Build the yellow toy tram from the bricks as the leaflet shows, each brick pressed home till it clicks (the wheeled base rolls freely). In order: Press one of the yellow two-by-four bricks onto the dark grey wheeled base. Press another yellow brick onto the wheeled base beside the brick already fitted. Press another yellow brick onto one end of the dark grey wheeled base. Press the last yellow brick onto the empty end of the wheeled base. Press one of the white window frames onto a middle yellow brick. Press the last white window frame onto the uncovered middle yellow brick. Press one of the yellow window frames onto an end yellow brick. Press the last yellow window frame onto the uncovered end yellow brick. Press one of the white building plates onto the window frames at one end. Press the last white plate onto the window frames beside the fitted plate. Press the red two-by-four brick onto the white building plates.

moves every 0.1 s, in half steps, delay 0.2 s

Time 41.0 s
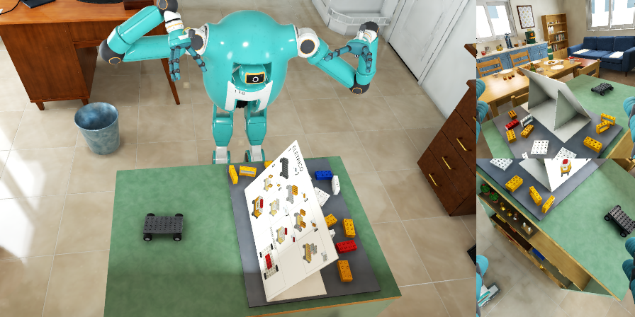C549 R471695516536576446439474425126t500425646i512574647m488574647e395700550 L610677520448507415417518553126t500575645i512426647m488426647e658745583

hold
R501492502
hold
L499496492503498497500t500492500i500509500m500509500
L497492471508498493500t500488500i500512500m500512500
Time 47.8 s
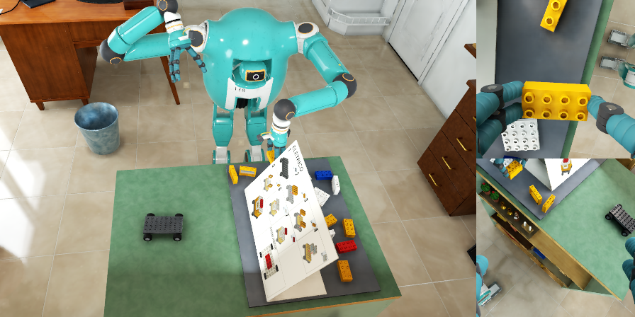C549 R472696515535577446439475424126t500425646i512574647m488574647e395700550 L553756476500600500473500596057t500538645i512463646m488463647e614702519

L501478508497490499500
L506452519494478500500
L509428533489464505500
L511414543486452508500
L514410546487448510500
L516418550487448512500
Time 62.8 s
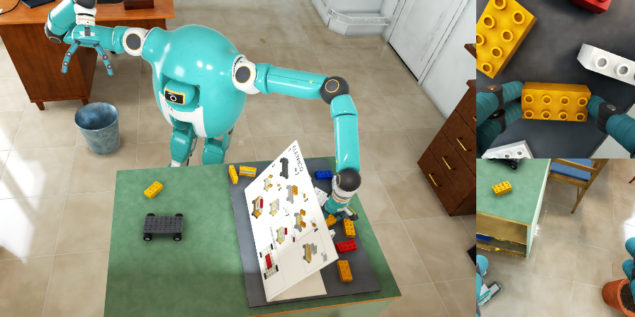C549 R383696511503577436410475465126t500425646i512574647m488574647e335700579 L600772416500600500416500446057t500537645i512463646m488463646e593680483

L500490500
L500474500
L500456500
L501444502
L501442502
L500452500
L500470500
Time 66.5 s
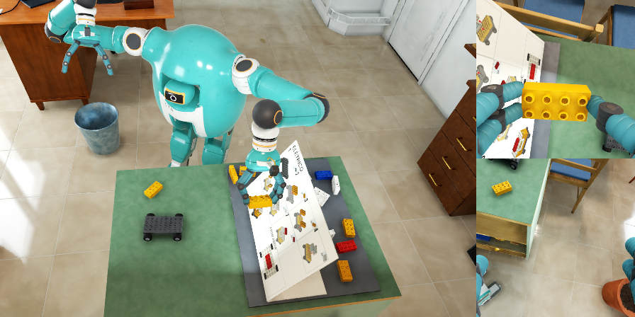C549 R383696511503577436410475465126t500425646i512574647m488574647e335700579 L526700386502591459402493479057t500537645i512463646m488463646e571681458

L405556517513508501500
L411560519515508500500
L416566521516508498500
L416570521518508497500
L416570521519508499500
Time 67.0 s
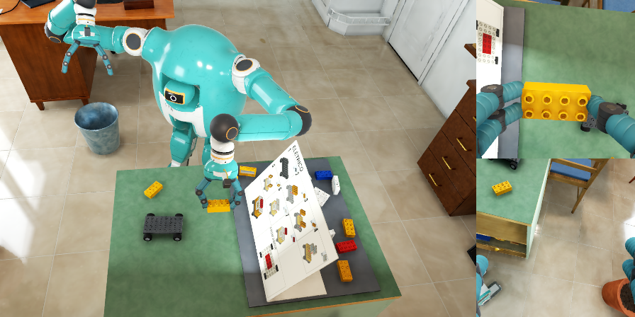C549 R383696511503577436410475465126t500425646i512574647m488574647e335700579 L499715391499596471401495486057t500537645i512463646m488463646e557686448

L417570523519508499500
L417570523517506500500
L417570523517506500500
L418570520517508500500
L427574517515506500500
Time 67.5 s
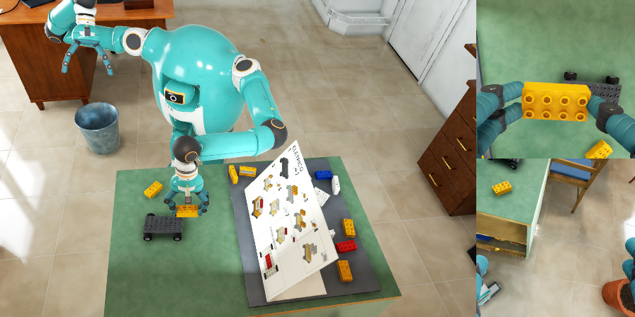C549 R383696511503577436410475465126t500425646i512574647m488574647e335700579 L476734398500599488400499492057t500537645i512463646m488463646e539695442

L443576513511504500500
L462568507
L477550503
L491526499
L498508501
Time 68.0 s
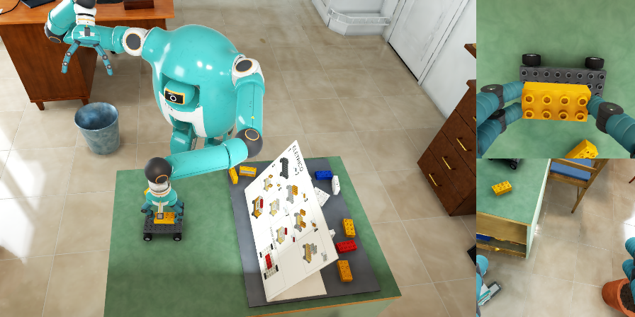C549 R383696511503577436410475465126t500425646i512574647m488574647e335700579 L458754402500600500400500497057t500537645i512463646m488463646e522704441

hold
L500500500
L499502498
L497508499
L497516499
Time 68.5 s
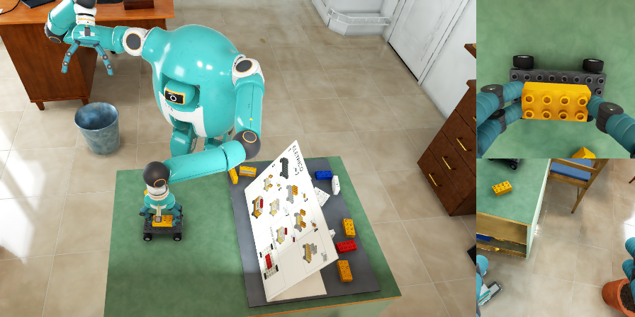C549 R383696511503577436410475465126t500425646i512574647m488574647e335700579 L457757402500600500400500497057t500537645i512463646m488463646e521706441

L497524499499500498500
L497526499
L497522499
L499516498
L500510500
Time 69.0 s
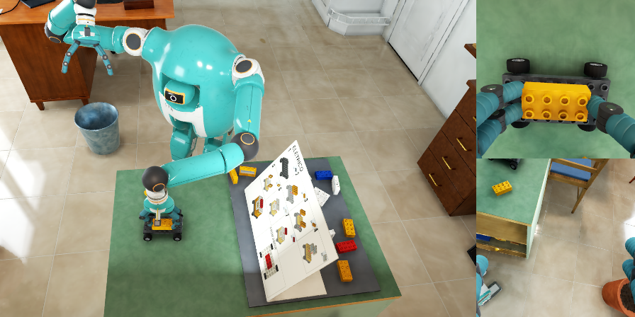C549 R383696511503577436410475465126t500425646i512574647m488574647e335700579 L456763402501600499400501497057t500537645i512463646m488463646e520708441

hold
hold
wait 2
L500502500497498499500
L500504500
L500506500500500500500
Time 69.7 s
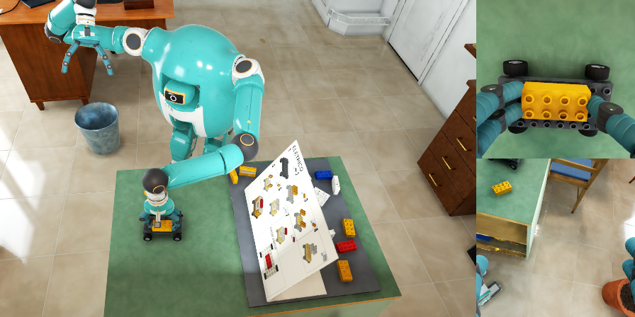C549 R383696511503577436410475465126t500425646i512574647m488574647e335700579 L456764402501600499400500497057t500537645i512463646m488463646e520709441

L500508500
L500510500
L500514500
L500518500
L502522499
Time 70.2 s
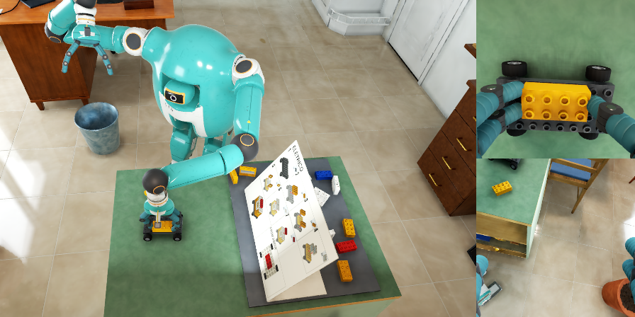C549 R383696511503577436410475465126t500425646i512574647m488574647e335700579 L456766402500600498400500496057t500537645i512463646m488463646e520710441

L503526501
L503530501
L502528499
hold
hold
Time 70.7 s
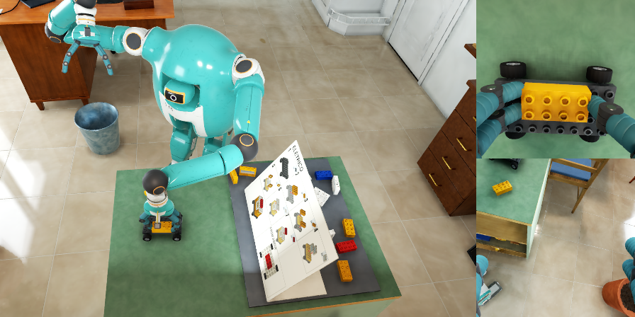C549 R383696511503577436410475465126t500425646i512574647m488574647e335700579 L456767402500600498400500496057t500537645i512463646m488463646e520710441

L504520500
L506512500
L504506500
L502500499
hold
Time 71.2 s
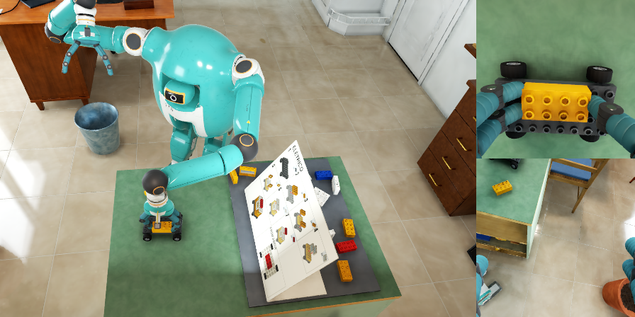C549 R383696511504577436410475465126t500425646i512574647m488574647e335700579 L456766402501600498400501496057t500537645i512463646m488463646e520710441

hold
hold
hold
hold
hold
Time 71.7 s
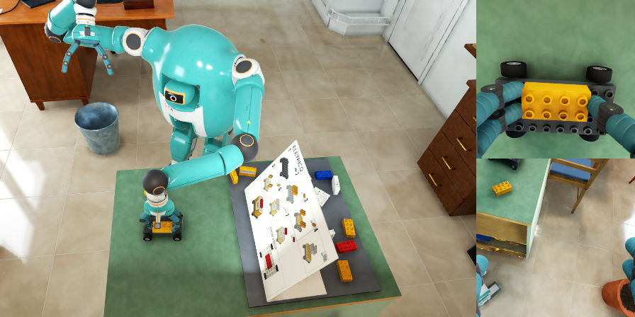C549 R383696511503576436410475465126t500425646i512574647m488574647e335700579 L456766402501600498400501496057t500537645i512463646m488463646e520710441

L500502500
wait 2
Lt500485497i500512498m500512498
L500500500t500499500i500501500m500501500
Lt500501500i500499500m500499500
Lt500502500i500497500m500497500
